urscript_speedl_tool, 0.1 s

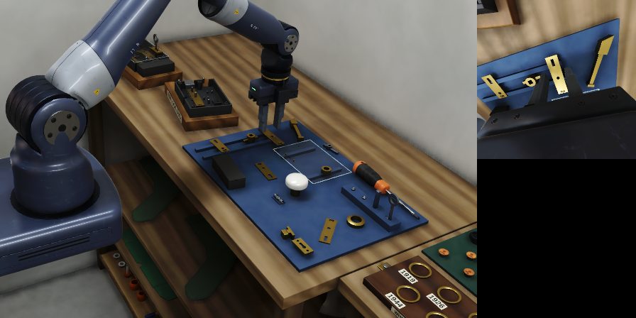R 124 710 1300, 0 100 0, 86 0 51, 32. Base. Camera 755, 4 53 85, 100 -7 0

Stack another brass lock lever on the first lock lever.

speedl(in_tool([-0.001, 0.003, 0.024, 0.00, 0.00, 0.00]), a=5)
rq_move(181)
set_base([0.000, 0.000, 0.00])
